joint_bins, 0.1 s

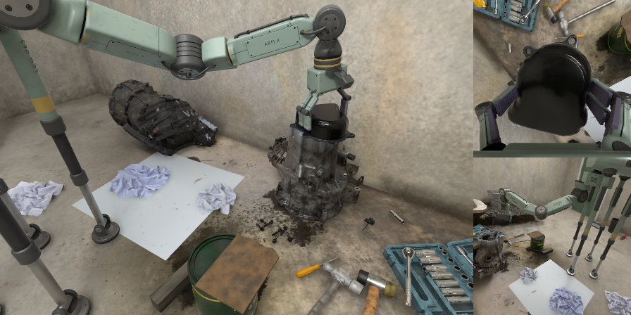R joints -36 61 59 71 -49 -101 -126, 870 61 442, 10 2 -99, -96 -25 -10, 112. Torso joints 350. Camera 572 -581 747, 6 85 -53, 99 -10 -5

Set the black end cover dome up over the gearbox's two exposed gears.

128 132 125 115 128 132 139 218 128
